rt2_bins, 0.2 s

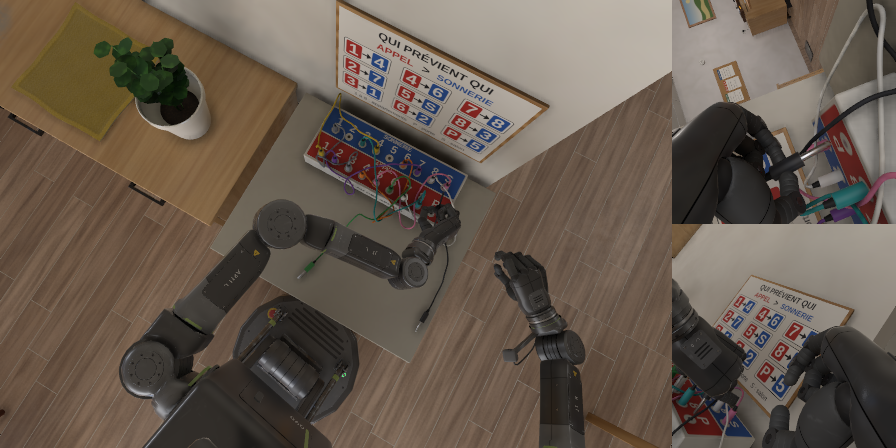R 611 -173 197, 34 72 -60, 25 55 80, 10, tips 17 29 106, 18 65 108, 6 43 74, -10 41 66, -21 39 60. L 654 0 121, 68 62 -39, -67 74 0, 1, tips 21 -36 106, 18 -58 108, 6 -45 62, -10 -43 55, -22 -42 50. Base. Camera 339 71 1050, 12 10 -99, 64 -77 0

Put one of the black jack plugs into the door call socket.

0 128 128 128 128 128 128 227 128 128 128 128 128 128 128 128 128 128 128 128 128 128 128 130 130 127 132 132 130 254 128 128 128 128 128 128 128 128 128 128 128 128 128 128 128 128 128 128
